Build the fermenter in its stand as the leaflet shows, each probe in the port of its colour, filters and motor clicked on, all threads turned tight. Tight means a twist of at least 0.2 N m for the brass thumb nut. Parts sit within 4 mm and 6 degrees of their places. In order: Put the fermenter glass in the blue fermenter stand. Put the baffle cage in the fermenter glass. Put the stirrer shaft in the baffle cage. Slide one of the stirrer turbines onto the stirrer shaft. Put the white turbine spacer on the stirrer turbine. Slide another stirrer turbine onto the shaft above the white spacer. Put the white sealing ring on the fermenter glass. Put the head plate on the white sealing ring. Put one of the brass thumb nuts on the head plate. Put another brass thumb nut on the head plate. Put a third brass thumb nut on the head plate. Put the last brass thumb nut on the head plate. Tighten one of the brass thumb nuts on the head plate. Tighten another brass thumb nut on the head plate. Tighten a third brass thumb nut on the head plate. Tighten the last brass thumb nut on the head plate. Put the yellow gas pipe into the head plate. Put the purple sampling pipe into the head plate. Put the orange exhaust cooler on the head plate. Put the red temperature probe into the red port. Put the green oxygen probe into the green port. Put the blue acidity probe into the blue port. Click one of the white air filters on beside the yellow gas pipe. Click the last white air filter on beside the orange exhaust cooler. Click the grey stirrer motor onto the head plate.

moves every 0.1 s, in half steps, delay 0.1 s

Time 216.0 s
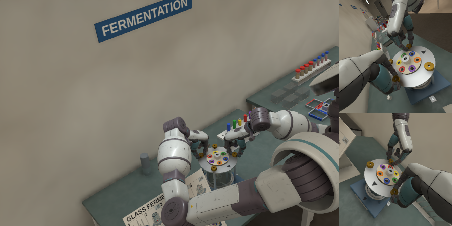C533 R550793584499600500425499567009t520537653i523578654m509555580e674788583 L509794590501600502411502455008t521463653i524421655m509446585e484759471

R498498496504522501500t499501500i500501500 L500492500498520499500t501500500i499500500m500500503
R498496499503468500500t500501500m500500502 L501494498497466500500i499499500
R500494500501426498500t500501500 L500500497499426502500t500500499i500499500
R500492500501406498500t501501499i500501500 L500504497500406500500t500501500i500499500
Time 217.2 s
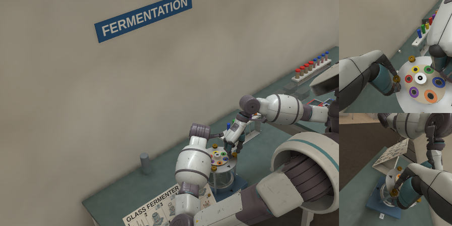C533 R550793584499600500428499431016t520532653i523583655m509555587e675766604 L509794589501600501539501408014t521467653i523417655m509446590e491773457

R497504500497452500500t501505500i500496500 L502496501t501498500i500503499
R500502500498504499500t501505500 L500504500500504503500t502486497i502515496m500499500
R501500498500556497500t501506499i500495499 L501504498499554502500t503471491i505529490m500500496
R502500497501586498500t502518494i503482494m500500497e567522478 L500500497500586500500t505459483i508539482
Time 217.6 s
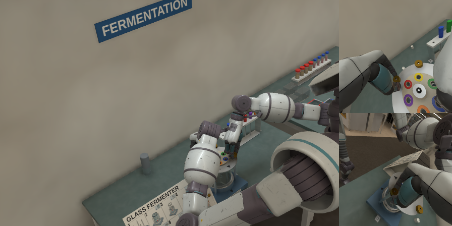C533 R549794584499600499431499427010t521537653i523580655m509554592e673765604 L509794589499600501543501410008t522462653i524421654m509446591e492774458

R501498498500598500500t503529489i505471489m500499496 L500500500501598498500m500500496
R501498498500596503500t504529489i505471489m500500496 L499500502501598498500t504466486i507536484m500500496
R501498498500596503500t506534487i506467486m500500496 L500500500500596497500t503471489i506532488m500500496
R501498498502596504500t506533487i506469487m500500496e513550457 L500500500500596497500t503476491i505527490m500500496
